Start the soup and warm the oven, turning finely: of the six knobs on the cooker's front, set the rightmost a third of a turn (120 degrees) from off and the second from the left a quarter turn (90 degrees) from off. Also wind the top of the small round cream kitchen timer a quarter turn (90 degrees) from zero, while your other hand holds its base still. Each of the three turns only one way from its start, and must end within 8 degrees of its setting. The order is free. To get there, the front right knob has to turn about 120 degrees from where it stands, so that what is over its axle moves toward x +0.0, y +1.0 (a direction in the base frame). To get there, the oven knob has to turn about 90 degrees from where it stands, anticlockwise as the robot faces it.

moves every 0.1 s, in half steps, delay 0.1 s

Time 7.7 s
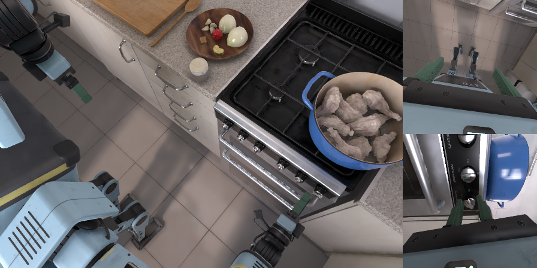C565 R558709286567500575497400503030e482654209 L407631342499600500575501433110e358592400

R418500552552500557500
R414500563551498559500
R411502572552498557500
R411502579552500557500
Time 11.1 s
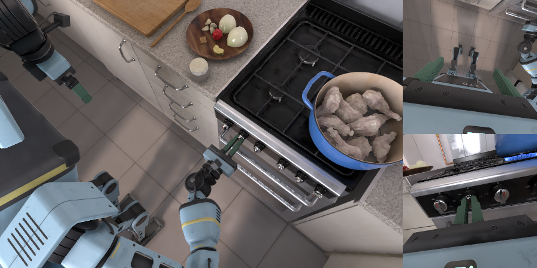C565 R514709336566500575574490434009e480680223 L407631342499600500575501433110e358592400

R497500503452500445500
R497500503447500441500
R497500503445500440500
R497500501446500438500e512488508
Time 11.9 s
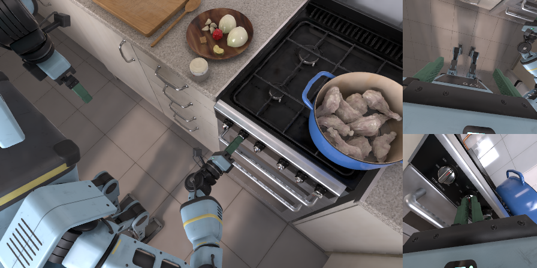C565 R514709336566500575523405480009e483676225 L407631342499600500575501433110e358592400

R497498501467500463500
R497498501482500479500
hold
hold
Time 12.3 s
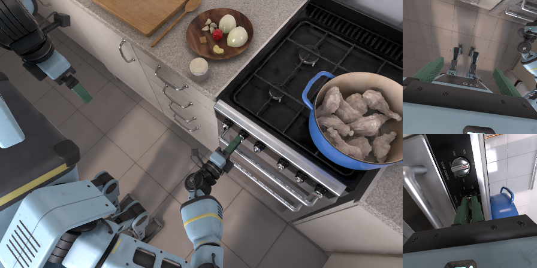C565 R514709336566500575500400500009e484676226 L407631342499600500575501433110e358592400

R497498501500500500521 L516506510497478501500
R496496501501500503528 L535514521494454504500
R487496495510498514500 L553522531490434505500
R474496491520496526520 L565528538488418504496e506508502
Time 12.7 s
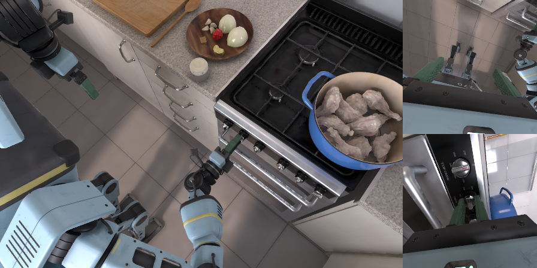C565 R513709336566501575502400499035e484675225 L412633345498600497588501453110e359594400

R456488499530492540500 L573528541486412504500e506506502
R445476512537490551512 L574528541485410499497e508508503
R440464532537492556500 L574530541486410497500e505510504
R437460552537492558511 L576530544487410495500e506510502
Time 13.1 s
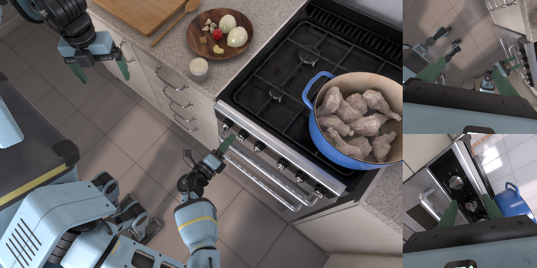C565 R503705337561504579535409477060e483675224 L428640354502599486598501518105e361596401

R440452568535492557500e504526542 L578530545488412492500e506506500
R440450579534492559510e505532559 L579532545489410490496e510504497
R445452584531494556500 L579532545491410488500e512500491
R450456588529494555512 L579534547492410487500e515498486
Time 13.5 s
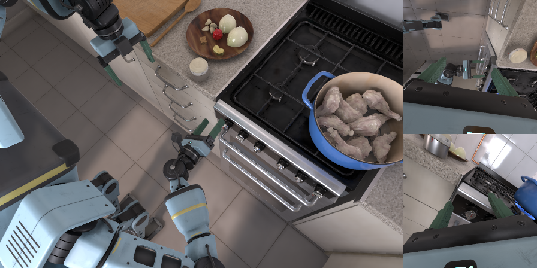C565 R489695353554507584571442460082e484683236 L445646363518597484564501576101e363597400

R453458591529494557500 L578534549495410485500
R455462592526496558506 L577534551497410484497
R464474576521496548500 L577536551501410485500
R476486555517498536500 L575538552503410486500
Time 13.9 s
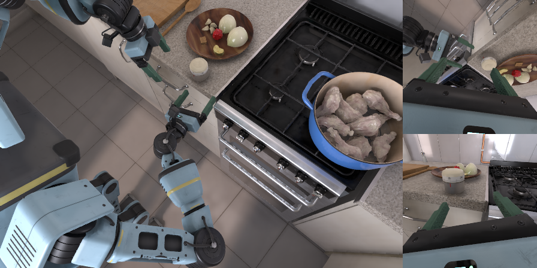C565 R479686373547511588588486455100e481692255 L463654374534594499501501600098e371596393

R489494526510500520500 L573540551505410485500
R497498508 L567540549507416486500e568526441
L542526530507448492500e547540474
L514508509503482497500e516536510
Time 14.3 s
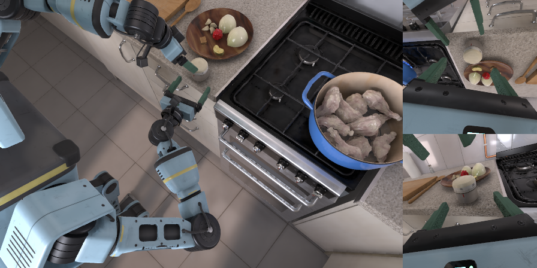C565 R477684378545512589589500455100e479693259 L477663385535590525442500581098e383602384

R498500499 Le502532524
L497500501e499532525
Le503534522
L502502501502498501497e502536518
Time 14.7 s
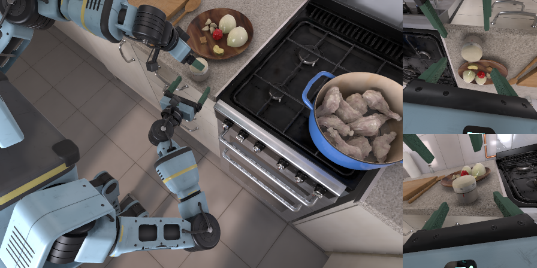C565 R477684378545512589589500455100e479694259 L478663386535590527439500579098e383609389

L513510511503482499500e519532494
L526518522504464495500e536532470
L524518517503470497500e527526471
Le513512488
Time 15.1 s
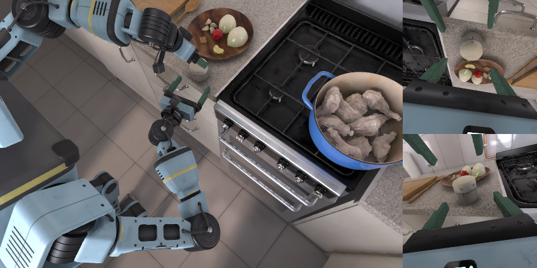C565 R477684378545512589589500455100e479694259 L482666388532589534427500568095e389616385

hold
hold
R503502520510500495496 L501518503497496501500
R508504543518500491486 L502538505494492504491
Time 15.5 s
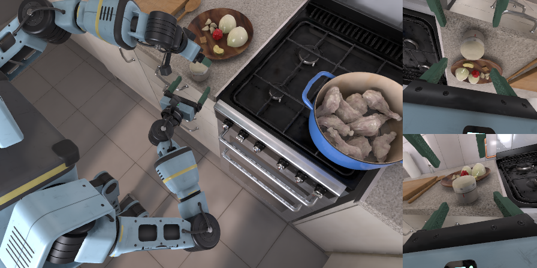C565 R477684380545508589589500455096e478694260 L482667389530589535424500566095e389617385

R513506560513498494500 L502552505
R518504562505498498492 L502552505499498502485
R517502548 L502542501
R513502530500500500462 L500528500500500500462
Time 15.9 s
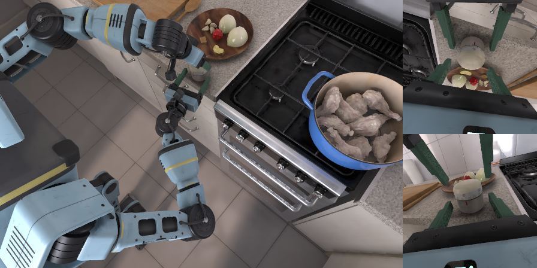C565 R480685391545502589589500455078e475697269 L483677390528590534423500564078e391622384

R505500515 L498514499
R501500504 L500504500
hold
L501504496498504499500
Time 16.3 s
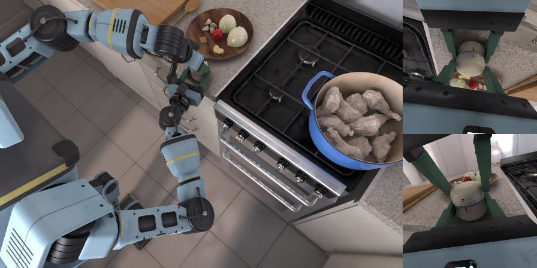C565 R482685393545502589589500455061e475696270 L482679390528590534423500563061e391623385

L501504496498518499500
L501504496498534499500
L503504497498550499500
L501504496498562499500
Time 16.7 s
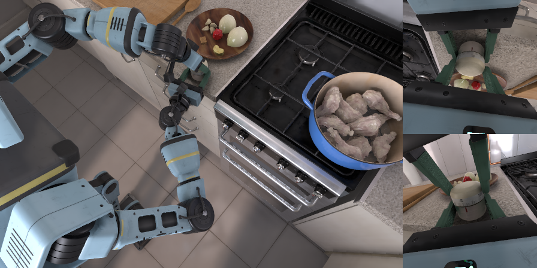C565 R482685393545502589589500455061e475696270 L483679390535590527439500579061e388623390

L501504496498568499500
L501504498498570499500
L501504498500570500500
L501506498499570502500
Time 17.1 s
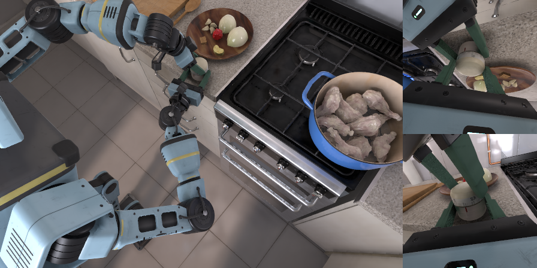C565 R482685393545502589589500455061e475696270 L483679390544590507486499599061e382627398

L500506500497570501500
L500506500498570499500
L500506500500568500500
L500506500500566500500
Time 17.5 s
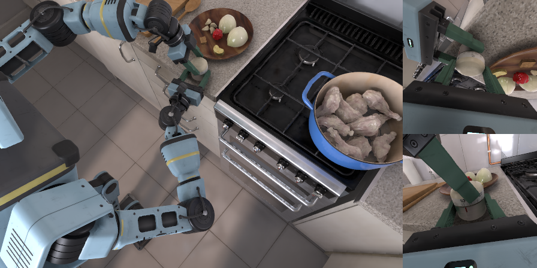C565 R481685394545502589589500455061e475696271 L483679390542590486532500595061e383633398

L500508500499556502500
L500508500499542502500
L500508500500524500500
hold
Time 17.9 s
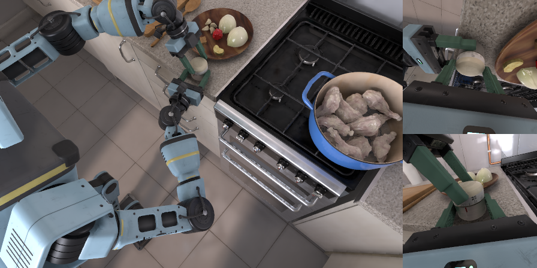C565 R481685394545502589589500455061e475696271 L483679390534590472564499577061e388635392

hold
R500500500500500500521 L500508500499500502519
hold
hold
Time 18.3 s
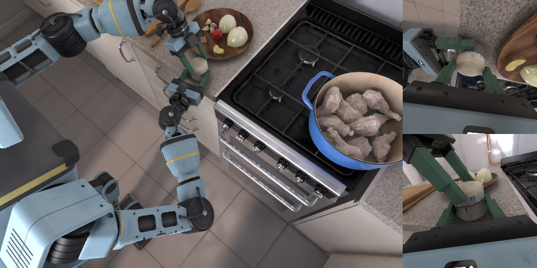C565 R481685394545502589589500455070e475696271 L483679390533590472565500576068e388636392

hold
R499498497501500498505 L500494500500500500506
R493498485 L500480500
R485500469500500500508 L499462502500500500509
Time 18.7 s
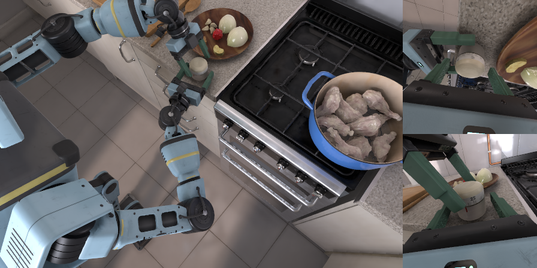C565 R481685393545502589589500455087e475697269 L483679390533590471565500576086e388635391

R478500454 L496442499
R471500443500500500503 L491428495500500500503
R468498440 L479426493
R470498441 L471432492
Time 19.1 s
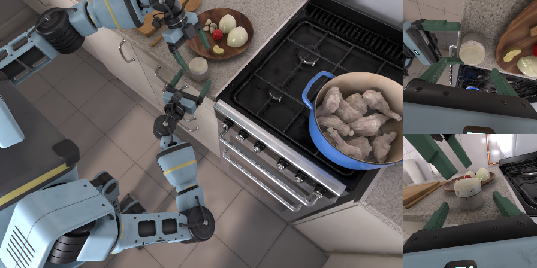C565 R476685382545502589589500455098e475698260 L481665389533590472565500576098e386627393

R475500451 L471444492
R483500464 L479460493
R491500482 L491478497
R498500495500500500503 L496494499500500500503
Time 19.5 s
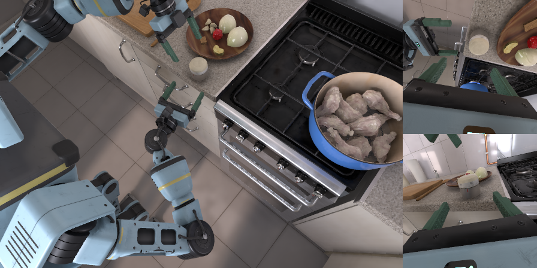C565 R471685372545502589589500455098e475698253 L476655387533590472565500576098e382623397

hold
hold
hold
hold
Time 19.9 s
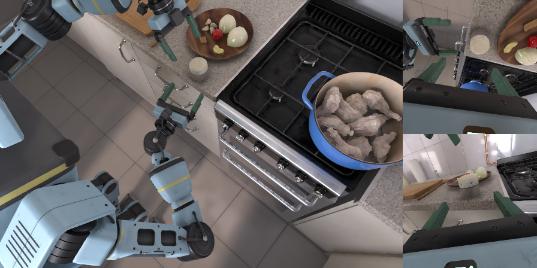C565 R471685372545502589589500455101e475698253 L475654387533590472565500576101e382623397

hold
hold
hold
hold
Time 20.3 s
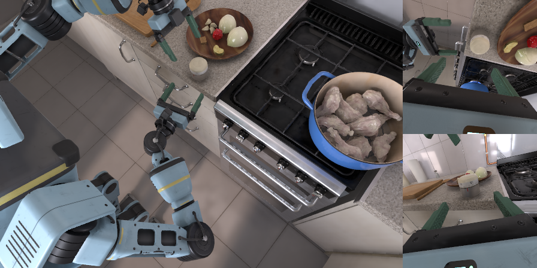C565 R471685372545502589589500455101e475698253 L475654387533590472565500576101e382623397

hold
hold
hold
hold
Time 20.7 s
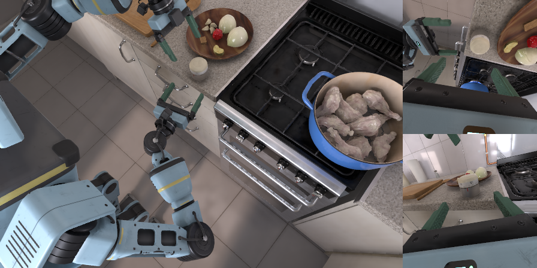C565 R471685372545502589589500455101e475698253 L475654387533590472565500576101e382623397

done
